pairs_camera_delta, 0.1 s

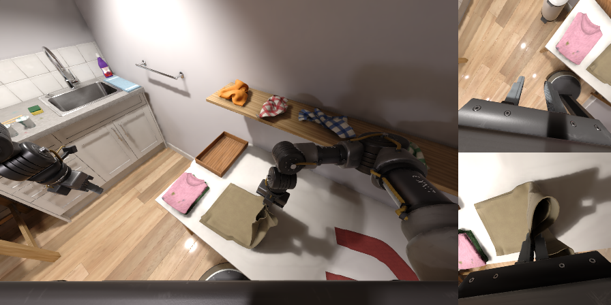R 161 217 654, -5 65 76, 83 45 -33, 5. L -489 132 546, 3 53 85, 99 13 -11, 41. Base. Head 0 48. Camera 1608, 0 -67 -74

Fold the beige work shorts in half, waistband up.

R: position x=-17 y=-4 z=+13 rotation rx=-3.5 ry=+4.1 rz=-3.7 grip=-5 | L: position x=+0 y=+0 z=+0 | base forward=+0 left=+0 turn_left=+0.0 | head pan=+0.1 tilt=-0.1
